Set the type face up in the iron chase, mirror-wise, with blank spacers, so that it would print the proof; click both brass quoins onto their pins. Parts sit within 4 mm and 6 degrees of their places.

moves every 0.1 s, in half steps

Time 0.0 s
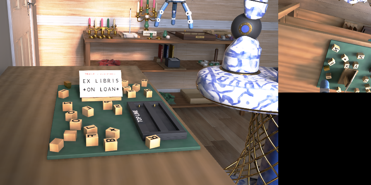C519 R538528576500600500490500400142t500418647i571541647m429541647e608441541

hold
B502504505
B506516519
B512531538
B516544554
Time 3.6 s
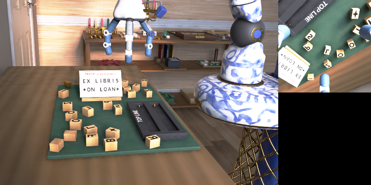C519 R494538452500600500415500448110t500437647i554531646m446531646e560449492

hold
R498504496500496500500t500504500i497498500m503498500
R496510489500492500500t500509500i492495500m508496500
R494520482500490500500t500512500i489494500m511494500
R494526479500486500500i489494500m511494500
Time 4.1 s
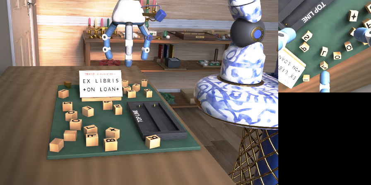C519 R493541449501600500418501443090t500447647i546526646m454527646e558450491

R493530478499484502500t500505500i489494500m511494500
R491534477499482502500t500503500i489494500m511494500
R494536476500482500500t500505500i490494500m510494500
R494536476500482500500t500508500i490494500m510494500
R493536478500484500500t500512500i496498500m505497500
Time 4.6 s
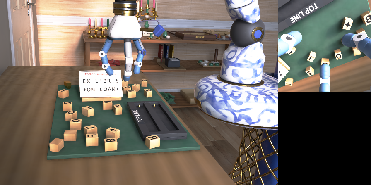C519 R491550443500600500428501431061t500456647i531518646m469518646e551454487

R493536478499484502500t500512500i496498500m504498500
R493538478499484502500t500502500m501499500
R494538479500484500500t500511496i482489494m518490494
R494538479500484500500t500503500i499499500m501499500
R494538479500484500500t500504500i502501501m498501501
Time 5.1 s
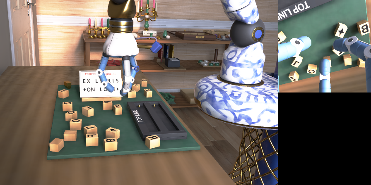C519 R489560437501600501439501421039t500468646i522513645m478513645e545459483

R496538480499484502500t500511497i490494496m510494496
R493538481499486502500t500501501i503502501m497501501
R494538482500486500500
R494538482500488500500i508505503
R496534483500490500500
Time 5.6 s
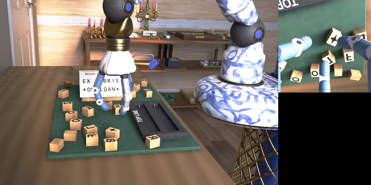C519 R488571432500600501449501414044t500470647i526515646m474515646e539465479

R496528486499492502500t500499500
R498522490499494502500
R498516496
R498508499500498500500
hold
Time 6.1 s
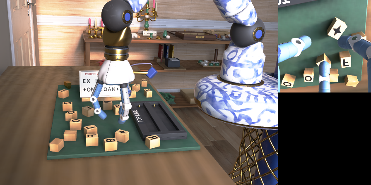C519 R487575431500600500453500412046t500469647i526515647m473515646e537468477

hold
hold
R514496493504500498500
R527492487510500495500
R542494478516500490500
